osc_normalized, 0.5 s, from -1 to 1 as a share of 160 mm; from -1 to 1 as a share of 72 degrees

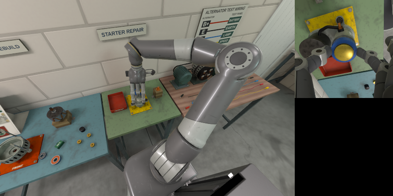R 499 -61 185, 0 0 -100, -91 41 0, 50, tips 0 -38 175, 30 95 176, 0 36 177, -30 94 177. Camera 9 122 722, 58 -29 -76, -45 -89 0

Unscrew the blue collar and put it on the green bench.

[-0.020, -0.012, 0.215, 0.000, 0.000, -0.007, 0.54, 0.000, 0.000, 0.000, 0.000, 0.000, 0.000, 0.000, 0.000, 0.000, 0.000, 0.000, 0.000]
